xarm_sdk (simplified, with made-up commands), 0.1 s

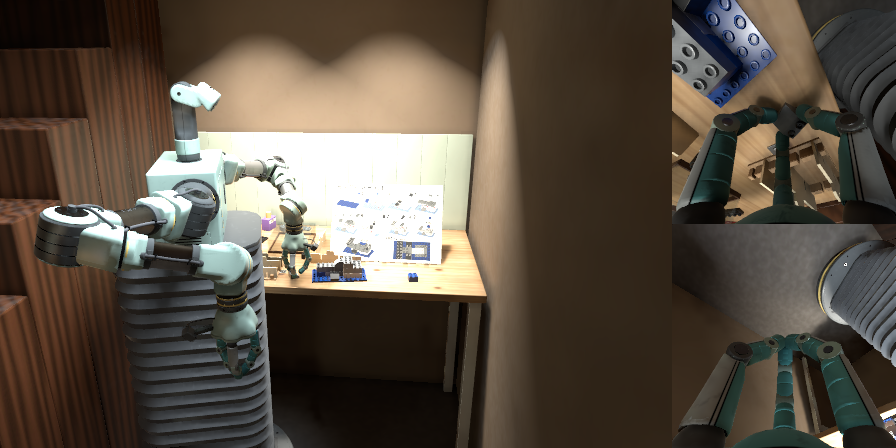R 149 -518 170, 1 -1 -100, 14 99 0, 0, tips 0 -7 146, 7 5 146, -6 5 146. L 312 236 29, 0 0 -100, -26 -96 0, 28, tips 0 24 146, 15 -9 144, -20 -14 146. Base. Camera 226 -1427 810, 13 93 -34, 99 -14 -1
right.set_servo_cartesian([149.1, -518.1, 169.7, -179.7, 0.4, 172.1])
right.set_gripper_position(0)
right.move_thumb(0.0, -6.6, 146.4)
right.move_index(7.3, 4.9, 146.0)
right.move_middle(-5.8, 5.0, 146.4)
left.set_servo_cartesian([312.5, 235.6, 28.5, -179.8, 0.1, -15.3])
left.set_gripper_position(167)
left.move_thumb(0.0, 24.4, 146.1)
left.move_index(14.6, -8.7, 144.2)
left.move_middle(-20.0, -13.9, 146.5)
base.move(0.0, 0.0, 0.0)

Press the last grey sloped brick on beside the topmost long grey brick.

right.set_servo_cartesian([148.9, -518.0, 169.8, -179.7, 0.4, 172.1])
right.move_thumb(0.0, -3.4, 144.3)
right.move_index(3.3, 3.6, 144.1)
right.move_middle(-1.6, 1.9, 143.8)
left.set_servo_cartesian([312.6, 235.6, 43.6, -179.8, 0.1, -15.3])
left.set_gripper_position(77)
left.move_thumb(0.0, 18.8, 144.2)
left.move_index(14.4, -8.7, 144.0)
left.move_middle(-14.7, -7.3, 144.1)
base.move(0.1, -0.1, 0.0)
